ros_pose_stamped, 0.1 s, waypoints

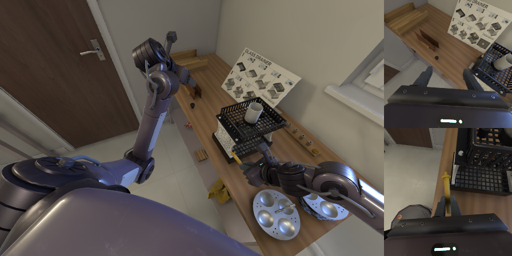R 437 -40 129, 37 49 -79, 86 -50 9, 11. L 557 287 349, 70 -6 -71, -8 -100 0, 76. Base. Head 27 50. Camera 124 34 666, 57 28 -77, 45 -89 0
right_pose: {position: {x: 0.4368, y: -0.0398, z: 0.1286}, orientation: {x: -0.812, y: -0.486, z: -0.299, w: 0.122}}
right_gripper: {position: 0.0109}
left_pose: {position: {x: 0.5571, y: 0.2865, z: 0.3488}, orientation: {x: 0.924, y: -0.038, z: 0.380, w: 0.016}}
left_gripper: {position: 0.0763}
base: {forward: 0.0000, left: 0.0000, turn_left: 0.000}
head: {pan: 0.464, tilt: 0.880}

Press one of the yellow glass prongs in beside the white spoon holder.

right_pose: {position: {x: 0.4369, y: -0.0399, z: 0.1284}, orientation: {x: -0.812, y: -0.486, z: -0.299, w: 0.122}}
right_gripper: {position: 0.0004}
left_pose: {position: {x: 0.5571, y: 0.2866, z: 0.3487}, orientation: {x: 0.924, y: -0.038, z: 0.380, w: 0.016}}
base: {forward: 0.0001, left: -0.0003, turn_left: 0.000}
head: {pan: 0.453, tilt: 0.881}
